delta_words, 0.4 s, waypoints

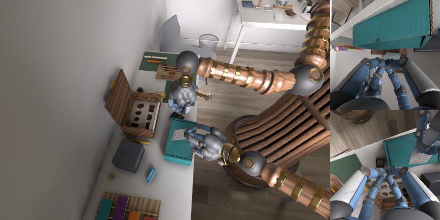R 66 682 481, -1 100 1, -95 -1 -32, 12, tips 0 -16 179, 16 0 179, 0 16 179, -16 0 179. L 95 698 350, -66 44 61, -24 64 -73, 4, tips 0 11 177, 10 0 177, -1 -12 178, -11 0 177. Base. Camera 831, -2 82 57, 100 2 0

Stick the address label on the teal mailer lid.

R left 24 down 18 near 64 tipaway 0 close 1i500500500m500500500r500500500 L right 1 down 27 near 1 open 6t500504499i503500499m500497500r497500500 B500500500
